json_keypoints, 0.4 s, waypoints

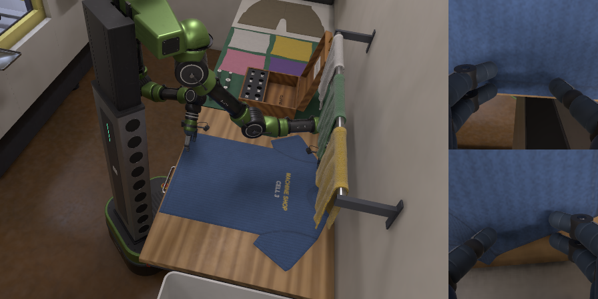R 565 -585 850, 6 -7 -100, 75 67 0, 49, tips 0 -34 146, 12 32 146, -12 32 147. L 152 -127 850, 0 0 -100, -74 -67 0, 49, tips 0 34 145, 12 -33 147, -12 -33 147. Base. Camera -555 -1197 2128, 46 53 -71, 81 -58 9
{"right": {"points": [558.4, -576.4, 969.1, 539.3, -608.0, 849.7, 591.2, -561.7, 849.4], "thumb": [0.0, -34.1, 145.7], "index": [11.5, 32.4, 146.4], "middle": [-11.5, 32.5, 146.5]}, "left": {"points": [152.1, -127.2, 969.6, 126.4, -149.7, 849.5, 177.9, -103.6, 849.7], "thumb": [0.0, 33.7, 145.5], "index": [11.5, -32.5, 147.1], "middle": [-11.5, -32.5, 147.1]}, "base": [0.0, 0.0, 0.000]}

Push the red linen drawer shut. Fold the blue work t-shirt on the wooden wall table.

{"right": {"points": [559.6, -576.4, 958.9, 540.0, -608.2, 839.5, 592.7, -561.3, 839.2], "thumb": [0.0, -34.4, 145.7], "index": [11.5, 32.8, 147.1], "middle": [-11.5, 32.8, 147.3]}, "left": {"points": [152.2, -126.7, 959.7, 126.5, -149.2, 839.5, 178.0, -103.1, 839.8], "thumb": [0.0, 34.0, 145.5], "index": [11.5, -32.0, 146.8], "middle": [-11.5, -32.0, 146.8]}}
